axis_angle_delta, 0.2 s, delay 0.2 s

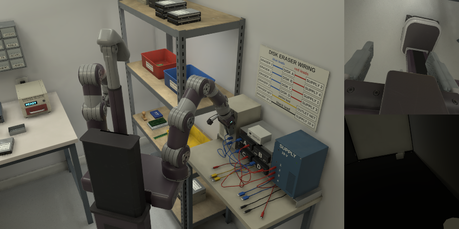R 479 -364 149, 24 -22 -95, -70 -71 0, 15. L 323 257 241, 0 0 -100, 0 -100 0, 94. Base. Camera -995 -553 1138, 81 29 -51, 31 -95 -4

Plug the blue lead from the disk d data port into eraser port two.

right position: -0.2 0.1 0.1; rotation: 0.42 -0.87 0.27 0.1; gripper: 2.5
left position: 0.0 0.0 0.0; rotation: -0.61 -0.79 0.08 0.1
base: 0.0 0.0 0.0
